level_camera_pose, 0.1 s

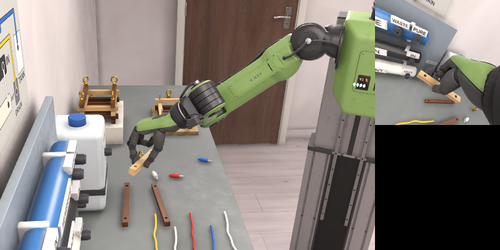R -86 550 935, -23 97 -11, -94 -20 26, 12, tips 15 34 125, 22 61 126, 3 60 126, -10 40 66. Base. Camera 784, 2 43 90, 100 -5 0
R478638484477597489406480526012t500500500i500500500m500500500r500500500 B500500500

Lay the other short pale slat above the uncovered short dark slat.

R478638484477597489406480526000t499510498i500497499m501494498r500500499 B504500431
